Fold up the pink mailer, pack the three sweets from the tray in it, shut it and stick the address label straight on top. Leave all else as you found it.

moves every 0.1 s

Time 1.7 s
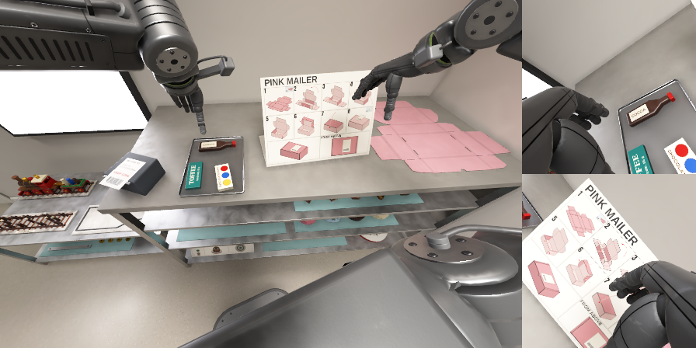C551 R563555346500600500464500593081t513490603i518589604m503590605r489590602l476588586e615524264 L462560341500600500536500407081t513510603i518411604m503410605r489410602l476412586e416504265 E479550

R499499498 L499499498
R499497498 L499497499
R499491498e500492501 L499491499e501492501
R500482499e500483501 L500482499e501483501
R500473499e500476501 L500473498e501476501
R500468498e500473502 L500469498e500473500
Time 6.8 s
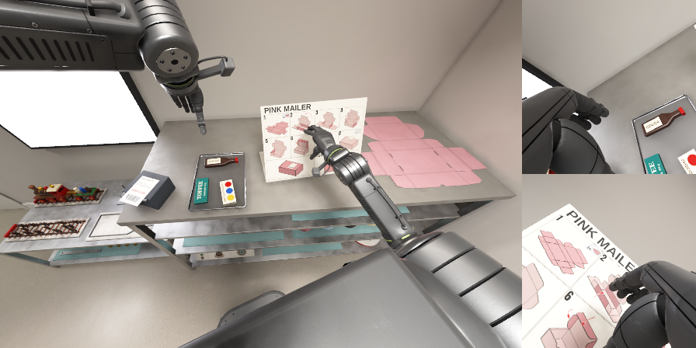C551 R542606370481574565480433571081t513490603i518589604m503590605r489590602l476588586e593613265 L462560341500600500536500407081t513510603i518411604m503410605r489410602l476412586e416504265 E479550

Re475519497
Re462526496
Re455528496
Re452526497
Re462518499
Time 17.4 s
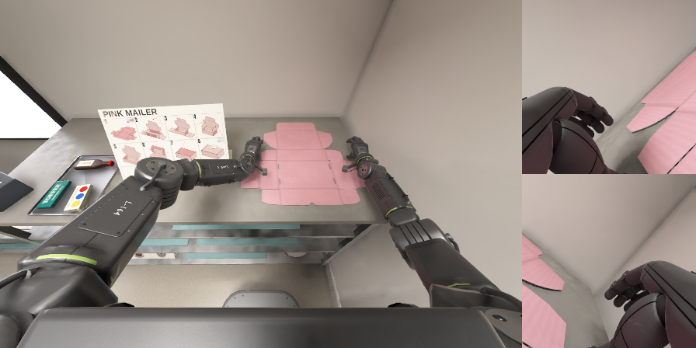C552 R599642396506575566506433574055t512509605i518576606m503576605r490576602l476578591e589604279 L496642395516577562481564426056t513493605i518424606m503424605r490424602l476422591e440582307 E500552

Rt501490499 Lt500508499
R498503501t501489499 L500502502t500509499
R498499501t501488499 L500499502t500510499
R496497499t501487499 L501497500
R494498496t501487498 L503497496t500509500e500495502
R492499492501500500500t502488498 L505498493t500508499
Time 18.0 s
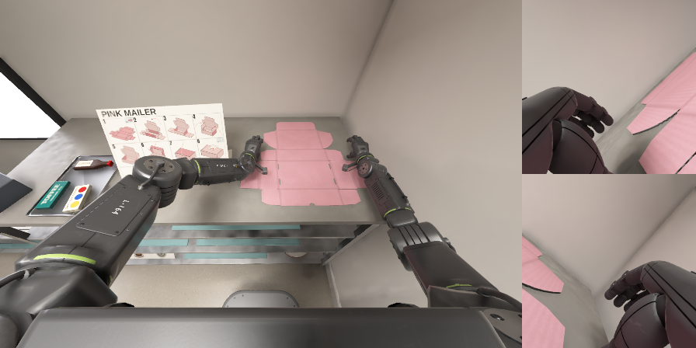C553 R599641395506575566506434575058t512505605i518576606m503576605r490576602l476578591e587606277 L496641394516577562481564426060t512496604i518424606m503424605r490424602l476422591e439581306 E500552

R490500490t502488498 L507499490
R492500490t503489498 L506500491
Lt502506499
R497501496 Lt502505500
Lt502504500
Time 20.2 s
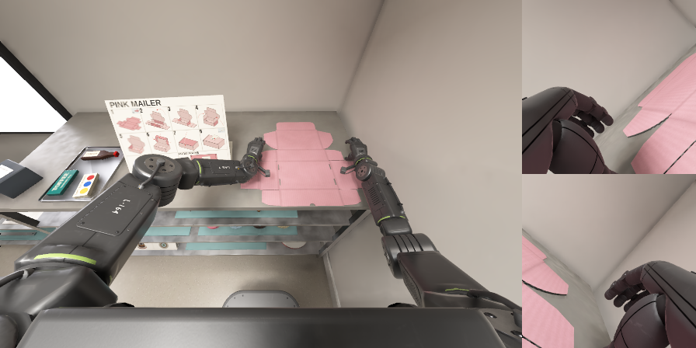C553 R596641392505574567506433574058t513505604i518576606m503576605r490576602l476578591e584610273 L499641391516577562481564426059t513495605i518424606m503424605r490424602l476422591e439581306 E500552

hold
R497499492t499498500 L498500493t499502500
R495499485 L497500485
R492499474t499497500 L494500474t499503499
R490499465 L491500466t500504499
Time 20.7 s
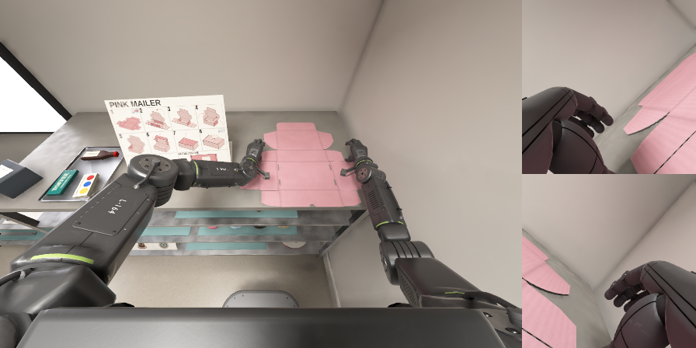C553 R595641388505574567506433574057t512506604i518576606m503576605r490576602l476578591e582614268 L498641387516576562481564426058t511494605i518424606m503424605r490424602l476422591e436580305 E500552

R489499459t500496500 L489500460t500505499e474497497
R489499457t500496500 L489500458e474496496
R489499457t500496500 L488500458t501506500e475496495
R490500458t500496499 L489500459e476498494
R490500464t501496499 L490501464e480500494
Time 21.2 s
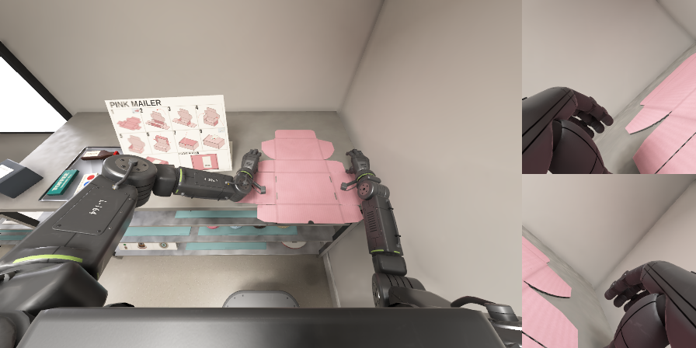C553 R591641372505574567506433574059t512504605i518576606m503576605r490576602l476578591e575624252 L494641371516576563481565426059t512496605i518424606m503424605r490424602l476422591e425579304 E500552

R492500471 L492501470e485501495
R495500481 L495501481t501506499
R497500490 L497501490
hold
hold
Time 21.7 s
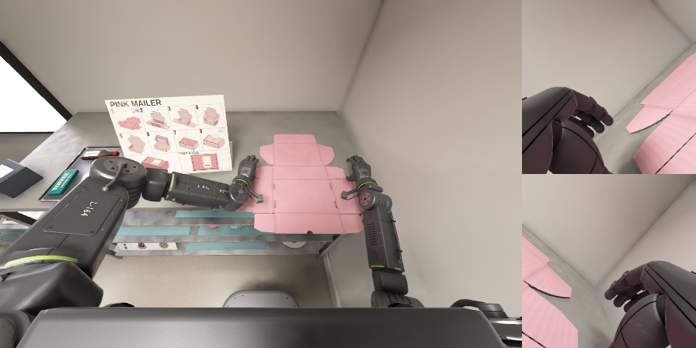C553 R589641364506574567506433574060t512503604i518576606m503576605r490576602l476578591e573626245 L492641364516576563481565426059t513496604i518424606m503424605r490424602l476422591e421579303 E500552

Rt501498500
hold
R500494501 L499495500t500507500
R502484504 L497485503
R498477501497498500500t500504501i500496500m500495500r500495500l501495501 L496479505497499497500t500496500i500505500m500506500r500506500l500505501
R490477492491495499500t500506501 L494479505493497492500t500488500i500510500m500511500r500511500l500511501
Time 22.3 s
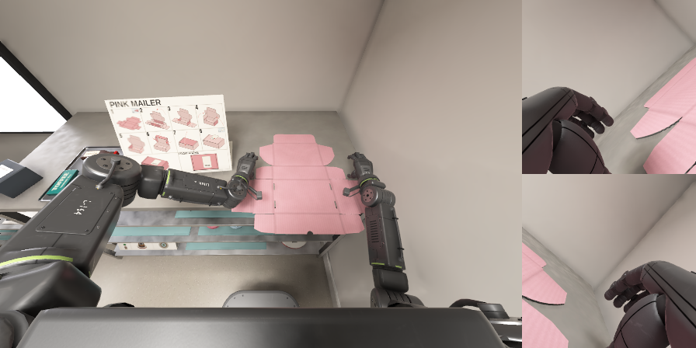C553 R589636365505576565505435576057t513504604i518574606m503573605r490574602l477575592e573626246 L491637365517577561482563425058t513498604i518427606m503427605r490427602l477425592e419577302 E500552

R481481482485492499500i500496500 L494484504489495488500t500488500i500511500m500512500r500512500l500512501e490487500
R476484477482490498500t500505500i500499500m500499500 L494487504487493485500t500489500i500504500m500505500r500505500l500505500
R474486476481489499500t500516498i500493499m500497499 L494489504486493485500t500496500i500504500m500504500r500504500l500503500
R474486476480489499500t499500500i500499500m500499500 L495490504486493485500t500497500i500503500
R474487476480489499500t500496500 L494490504485493485500t500498500m500501500
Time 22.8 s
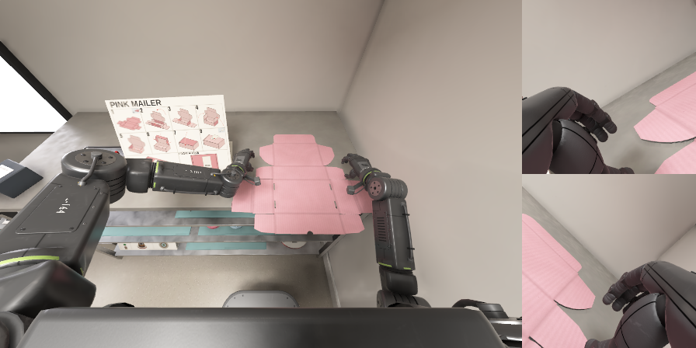C553 R579631355499590544492456590043t513514604i518569605m503570605r490571602l477573592e576625245 L489632367528583548502549413037t513486605i518437606m503437605r490437602l477435592e414572302 E500552

R473487475480488498500 L494489504485492484500t501486498i500508499m500504499
R474489473483486498500m500501500 L494489504485492484500t500498500i500502500m500501500
R476493470488483498500t500499500 L494490504486492484500i500499500m500499500e493490499
R480497469494480498500e516494489 L495490504486493485500m500498500
R485501470499479498500 L495491504486493485500m500499500
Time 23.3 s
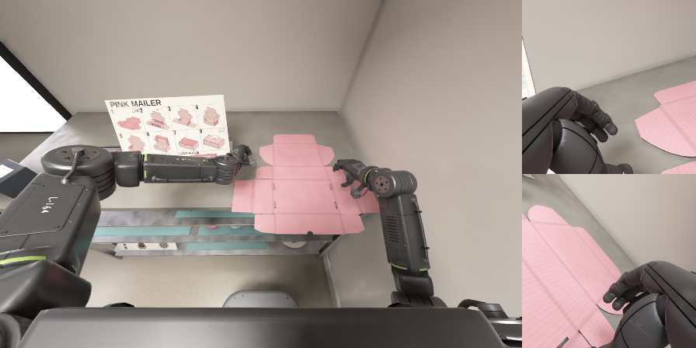C553 R569628343494596526471474592050t513508605i518570606m503571605r490571602l477573592e583622244 L487628368543584533521527406033t513483604i518438605m503437605r490437602l476435592e411569301 E500552

R489504472504479498500 L495492504486493484500
R491507473507479499500 L495492504486493484500
R494509474509479499500 L495493504486493484500
R495509475510479499500 L495494505487493484500
R495508476510480499500 L496495505487493483500
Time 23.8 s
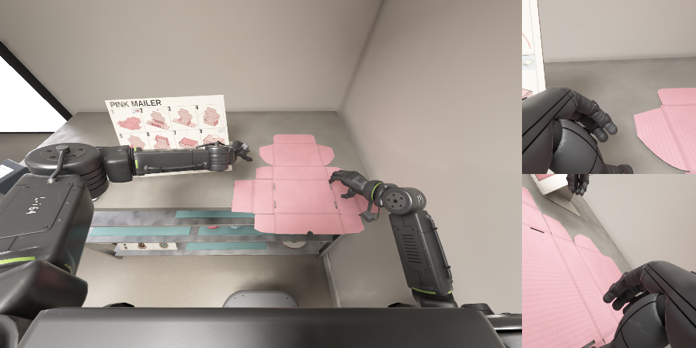C553 R566631333488593534444466575050t513508605i518570606m503571605r490571602l477573592e589620232 L486625370559578522534501406034t513484604i518438605m503437605r490437602l476435592e408567300 E500552

R495509476510480499500 L497496505487493483500
R495508477510480499500 L497497505488492483500
R495509477511481498500 L498499505488492483500e500500500
R493508477511481497500 L498500506488493483500e500499500
R491509477512482495500 L498499506488493482500e501499501
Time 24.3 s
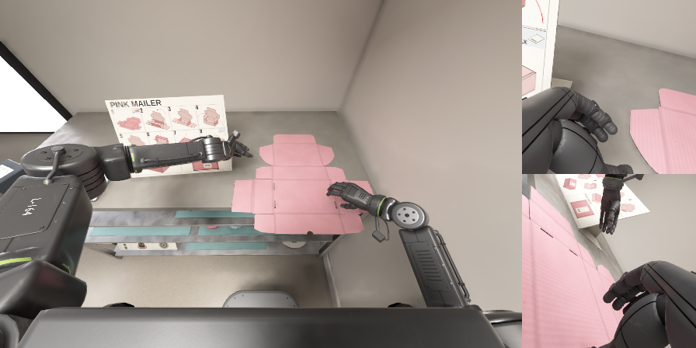C553 R563634324480588543425458551050t513508605i518570606m503571605r490571602l477573592e593616223 L486625373575564516540475412034t513484604i518438605m503437605r490437602l476435592e407567300 E500552

R488508478512483492500 L499500506489493482500e501502500
R485508479513485490500 L499501506489492482500e501503500
R482507481513487488500 L500502505490492482500
R480507482513489487500 L500503506490492482500
R480506483514491485500 L501503506490493482500
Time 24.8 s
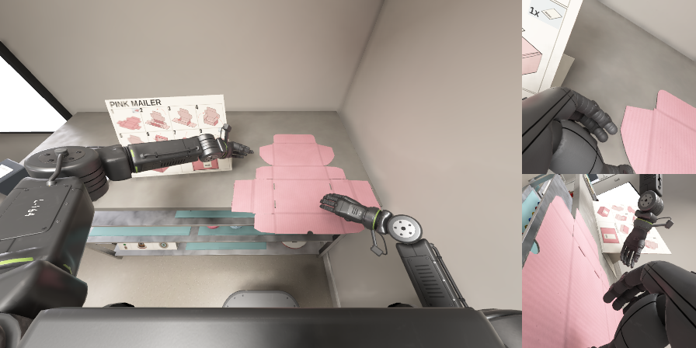C553 R557637316484582556411464527050t513508605i518570606m503571605r490571602l477573592e592615215 L486625376588545517540451423034t513484604i518438605m503437605r490437602l476435592e407568300 E500552

R479506484514492484500e488500482 L502504506490493482500
R478506485514493484500e487501482 L502505505490493481500
R478506486514494484500 L502505505490492481500
R478506486514494484500 L502505506490492481500
R478505486514493484500 L502504506490492482500
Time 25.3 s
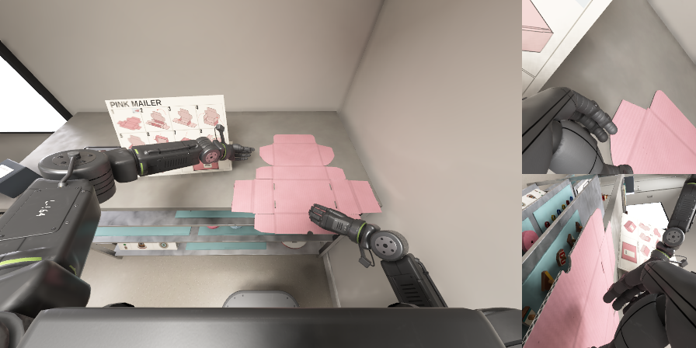C553 R549640312495572569403480514050t513508605i518570606m503571605r490571602l477573592e587615208 L487626378595525520532432434034t513484604i518438605m503437605r490437602l476435592e410571300 E500552

R481507487513494486500 L503505506490492482500
R484509489511495488500 L504505506490492482500
R489513492508497492500 L504505506490492481500
R493516495504498495500 L503505506490492481500
R497518498e496501499 L503505506491492481500
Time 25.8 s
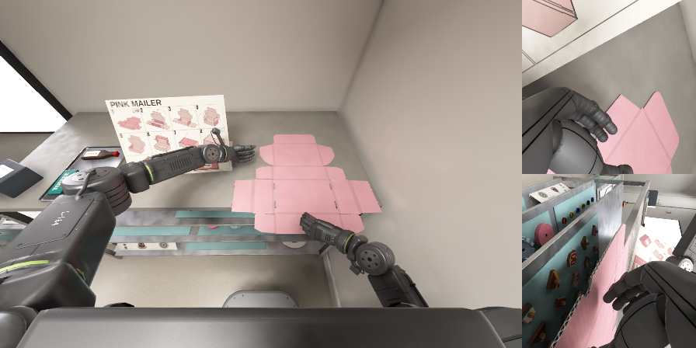C553 R543645308501562579400495505050t513508605i518570606m503571605r490571602l477573592e584615203 L489628382595501530517415450034t513484604i518438605m503437605r490437602l476435592e412581298 E500552

R499518499e497502501 L503505505491492481500
R500516500e498502502 L503505504492493484500
R500516500e499502503 L501503502
R500513500e500502503
Re500501502
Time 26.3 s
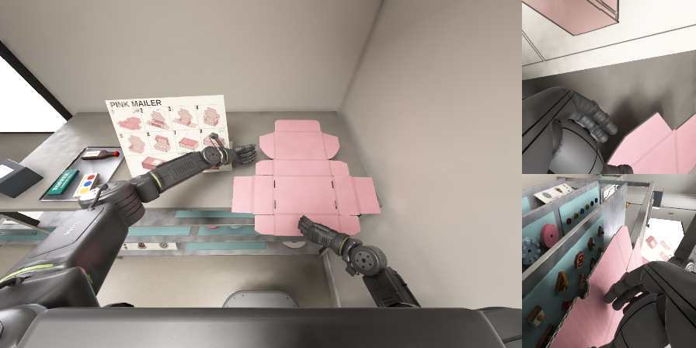C553 R543651308501562579400495505050t513508605i517570605m503571605r490571602l477573592e583615203 L490629384592488537506409458034t513484604i518438605m503437605r490437602l476435592e416590295 E500552

hold
R500501499i501500500
hold
hold
hold
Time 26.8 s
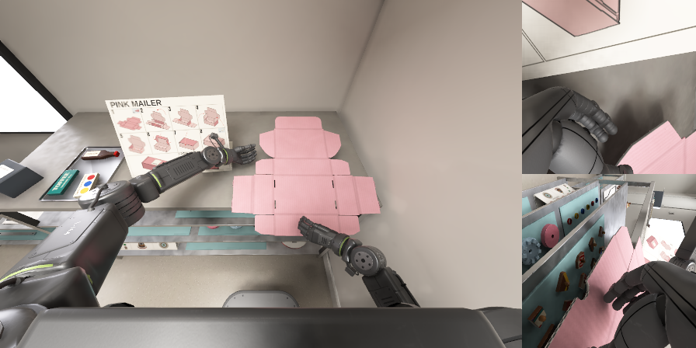C553 R543652308501562579400495505050t513508605i517571605m503571605r490571602l477573592e583615203 L490629384592488537506409458034t513484604i518438605m503437605r490437602l476435592e416590295 E500552

hold
hold
Ri501500499 L501499499
hold
hold
Ri501500500
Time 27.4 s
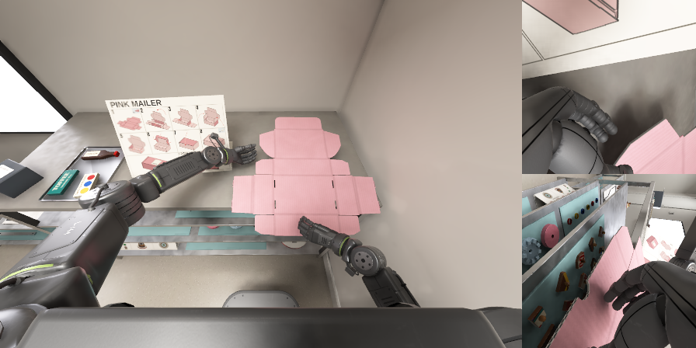C553 R543652308501562579400495505050t513508605i518571604m503571605r490571602l477573592e583615203 L490629384592488537506409458034t513484604i518438605m503437605r490437602l476435592e416590295 E500552

hold
Ri501500501
L501500500t500498500i500502500m500502500r500502500l500502500
L510501504499499500500t500495499i500503499m500501500
L521502509497499500500t500499500i500501500m500502500
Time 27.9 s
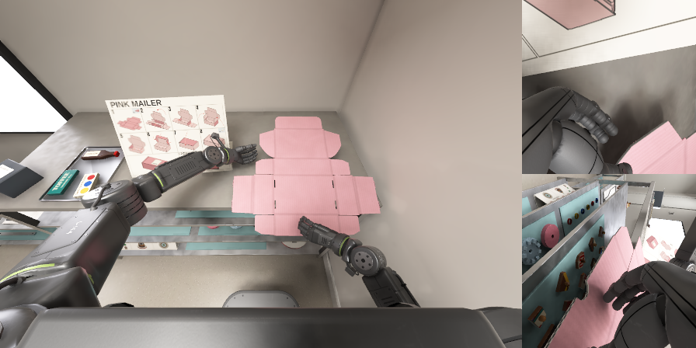C553 R543652308501562579400495505050t513508605i518570605m503571605r490571602l477573592e583615203 L492629385592488538506409459029t513481604i518440605m503439605r490439602l476437592e417590296 E500552

L528502511497499500500m500501500
L529502512497499500500
L527500511
L525498510
L523497509499500500500
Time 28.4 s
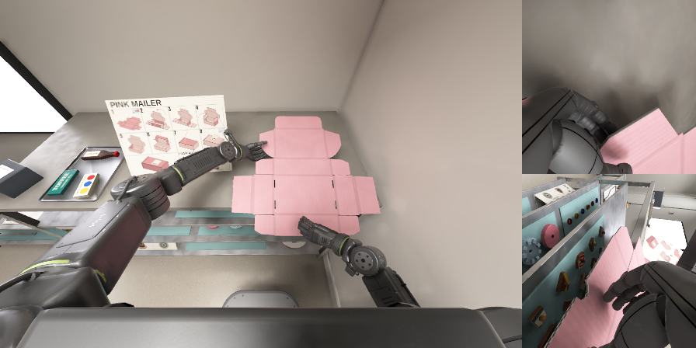C553 R543652308501562579400495505050t513508605i518571605m503571605r490571602l477573592e583615203 L503630390592490539506408461030t513482604i518439605m504440605r490439602l476437592e429590300 E500552

Ri500499500 L521497508
L515498505
hold
Ri500499500
Lt500497500i500503500m500502500r500503500l500503500
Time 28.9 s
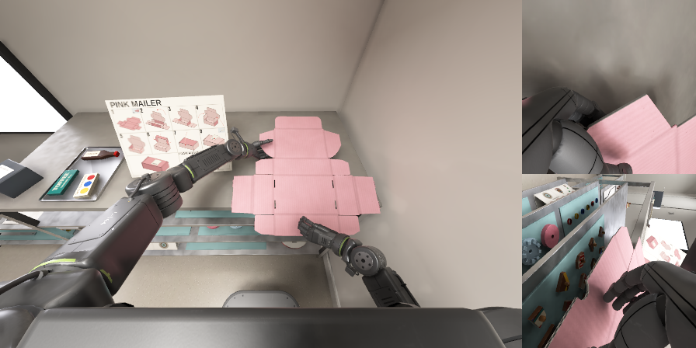C553 R543652308501562579400495505050t513508605i518571605m503571605r490571602l477573592e583615203 L508630392592490539506408462030t513482604i518439605m504440605r490439602l476437592e437589302 E500552

Lt500495500i500506500m500505500r500505500l500505500
Ri500499500 L500499499r500505500
Lt500496500i500506500m500505500r500505500l500505500
Lt500496500i500506500m500505500r500505500l501506500
Lt500496500i500506500m500505500r500505500l501506500
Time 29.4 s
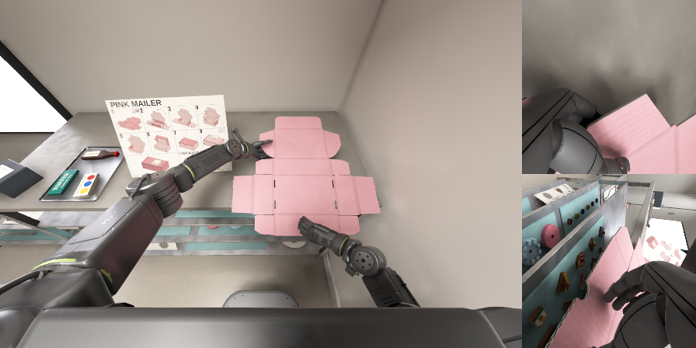C553 R543652308501562579400495505050t513508605i518571605m503571605r490571602l477573592e583615203 L508630392592490539506408462016t513476604i518448606m504447605r490447602l477445592e437589302 E500552

Lt500496500i500506500m500505500r500505500l500506500
Lt500496500i500506500m500505500r500505500l500506500
Ri499499500 Lt500496500i500506500m500505500r500505500l500506500
Lt500496500i500506499m500505500r500505500l500506500
Lt500495500m500505500r500505500
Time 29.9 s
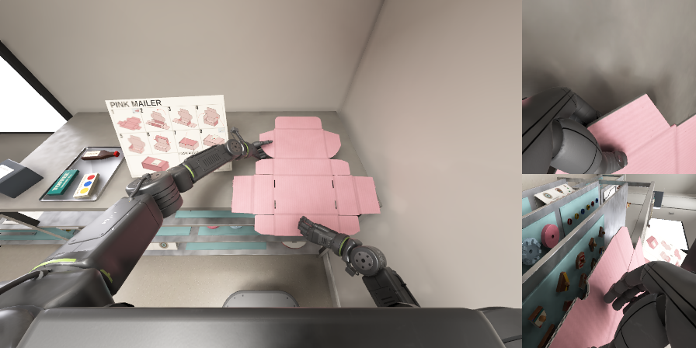C553 R543652308501562579400495505050t513508605i517570605m503571605r490571602l477573592e583615203 L508630392592490539506408462003t513470605i518456606m504454605r490454602l477454592e437589302 E500552

Lt500495500i500502500m500505500r500504500
Ri501500500 Lt500494498i500504499m500500499r500506500l500504500
Lt501488495i499509496m500501498
Lt502483492i499512494m500503497
Li499511495m500502499r501504498
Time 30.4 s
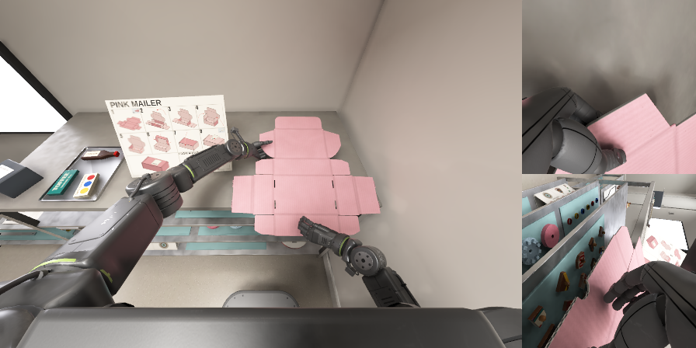C553 R543652308501562579400495505050t513508605i517570605m503571605r490571602l477573592e583615203 L508630392592490539506408462000t513468604i519457605m503457604r489460603l476459592e437589302 E500552

Li498512495m500503499l500502500
hold
Lt501484494
hold
hold
R501486504
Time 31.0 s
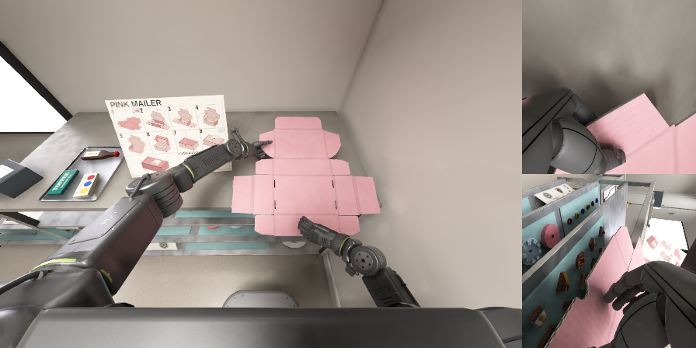C553 R543652308501562579400495505050t513508605i517570605m503571605r490571602l477573592e583615203 L508630392592490539506408462000t513468604i514457605m503458604r490460602l476460592e437589302 E500552

R502472510500499500500
R505466523e505508524
R507469535e506512537
R509477542e505513545
R509484544e505511547
